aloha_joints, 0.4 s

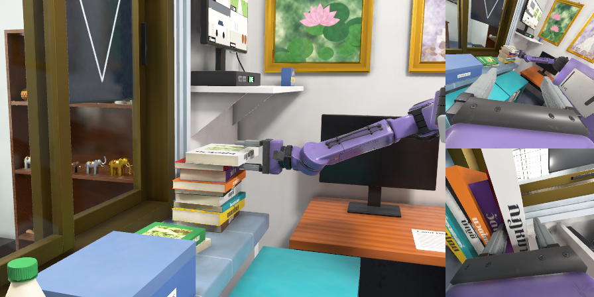R joints 98 134 62 108 -60 34 34, 316 -767 205, 70 -71 0, 0 0 100, 56. L joints 134 42 34 94 59 -86 106, 493 92 377, -21 -97 -7, -96 20 21, 94. Torso joints 787. Camera 963 394 410, -45 -88 -14, -89 45 1
[2.334, 0.739, 0.600, 1.635, 1.034, -1.505, 1.845, 1.00, 1.712, 2.340, 1.077, 1.882, -1.047, 0.598, 0.592, 0.60, 0.787]

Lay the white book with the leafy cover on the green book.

[2.334, 0.740, 0.599, 1.636, 1.034, -1.505, 1.845, 1.00, 1.710, 2.343, 1.080, 1.886, -1.046, 0.597, 0.591, 0.24, 0.787]
